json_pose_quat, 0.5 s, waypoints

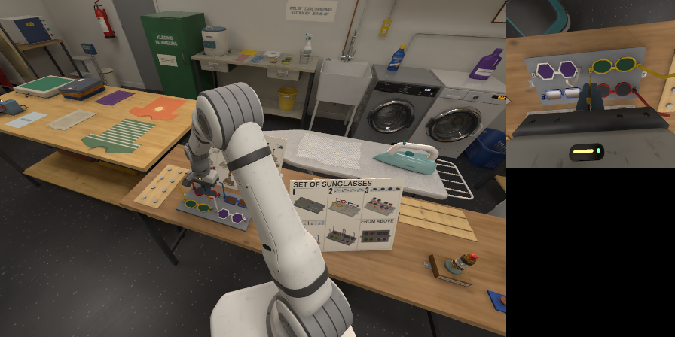R 566 203 985, 0 0 -100, 53 85 0, 3. Base. Head -13 44. Camera 4 132 1636, 70 -16 -69, -22 -97 0
{"arm": {"position": [0.566, 0.203, 0.985], "rotation": [0.002, -0.276, -0.961, 0.001], "gripper": 0.003}, "base": [0.000, 0.000, 0.000], "head": [-0.226, 0.767]}

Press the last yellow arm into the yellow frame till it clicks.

{"arm": {"position": [0.566, 0.203, 0.974], "rotation": [0.002, -0.276, -0.961, 0.000], "gripper": 0.000}}
